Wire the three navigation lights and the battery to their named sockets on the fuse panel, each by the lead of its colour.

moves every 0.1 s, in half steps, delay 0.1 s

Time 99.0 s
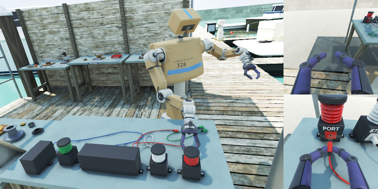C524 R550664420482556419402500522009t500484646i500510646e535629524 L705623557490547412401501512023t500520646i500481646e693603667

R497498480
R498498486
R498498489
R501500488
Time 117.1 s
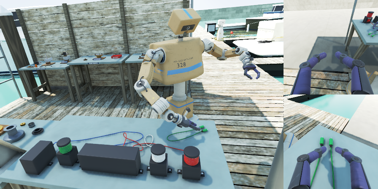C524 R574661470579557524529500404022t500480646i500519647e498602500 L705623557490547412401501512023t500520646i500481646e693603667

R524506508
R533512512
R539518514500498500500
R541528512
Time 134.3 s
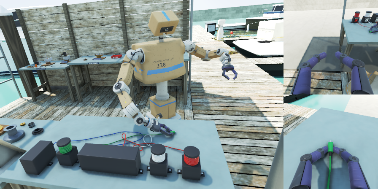C524 R535672475582556509511500401008t500487646i500512646e460608515 L667624565488547413401500514023t500520646i500481646e656603676

R496500499i500453462
R493492500500502500500t500535477
R486484499500504500500
R466472500503512500500t500533479i500454465
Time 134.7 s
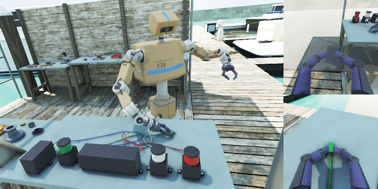C524 R533671475582557508510500400008t500488645i500512646e458609516 L667624565488547413401500514023t500520646i500481646e656603676

R440466498507522497500t500528484i500460473
R411462493508538496500t500522489i500467481
R391464488511552495500t500518491i500472485
R378468484511558498500t500522489i500467481
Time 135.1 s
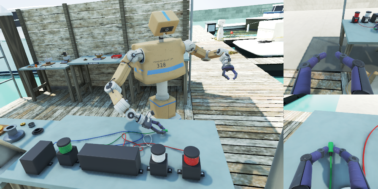C524 R517664472582556490484506401009t500487645i500512646e438610528 L667624565488547413401500514023t500520646i500481646e656603676

R378474484511556498500t500526486i500463476
R377480483508556499500t500530483i500459471
R381484483507554500500t500532480i500455467
R377486486506552502500t500535476i500452461
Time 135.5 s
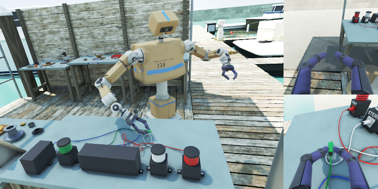C524 R491660468573557462447512416008t500487645i500512646e421606545 L667624565488547413401500514023t500520646i500481646e656603676

R378488488505550504500t500535477
R377492490505550504500e470488562
R378494491504548505500
R377496493501548506500
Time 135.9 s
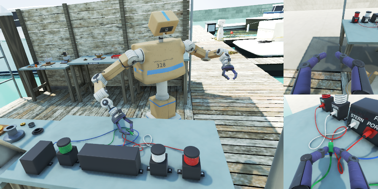C524 R465658465554561442421513440008t500488645i500512646e414603558 L667624565488547413401500514023t500520646i500481646e656603676

R376496494501548506500
R375498496501546506500
R376500497500544507500e498504538
R376502497497546508500e509520536
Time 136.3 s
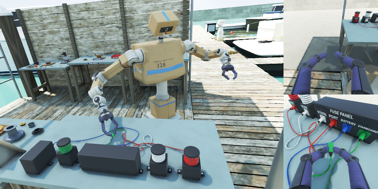C524 R439657463530562428406510469008t500488645i500512646e413603568 L667624565488547413401500514023t500520646i500481646e656603676

R377504500494546508500e514530532
R380506499494544508500e515528523
R380508499494544508500e512522514
R386512494493540507500e513520502
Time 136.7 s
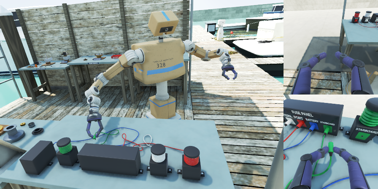C524 R412658462502560420400504500008t500488645i500512646e416608573 L667623565488547413401501514023t500520646i500481646e656603676

R397518490491536509500e513520489
R418522483494526508500
R445522477496518505500
R473516483
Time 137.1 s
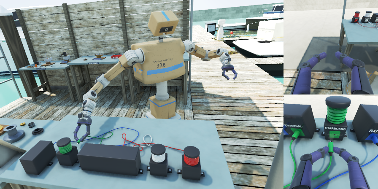C524 R393662458484556419402500520008t500488645i500512646e418611568 L667623565488547413401501514023t500520646i500481646e656603676

R493508493499504502500
Rt500532480i500454464
R500500503t500527485i500460472
Rt500522489i500466480
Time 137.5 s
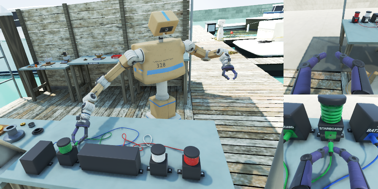C524 R392663457482556419402500522008t500487645i500512646e419612567 L667624565488547413401501514023t500520646i500481646e656603676

R500498500t500516493i500474486
hold
hold
hold
hold
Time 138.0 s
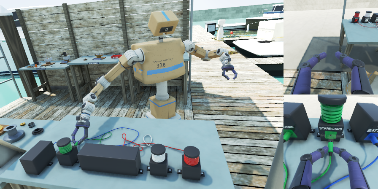C524 R392663456482556419402500521009t500487646i500512646e419612566 L667623565488547413401501514023t500520646i500481646e656603676

hold
R496496505
hold
R496496505
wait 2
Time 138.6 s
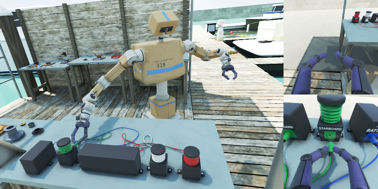C524 R391663457482556419402500521009t500487646i500512646e418612567 L667623565488547413401501514023t500520646i500481646e656603676

R500498500
R501498496
R501500488
R500500483
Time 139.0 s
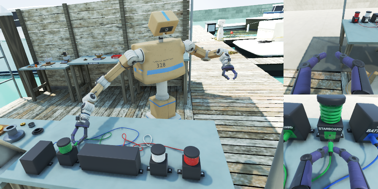C524 R392663456482556419402500521009t500487646i500512646e419612565 L667623565488547413401501514023t500520646i500481646e656603676

R498500479501502498500
R498498482
R498496486
R497498490
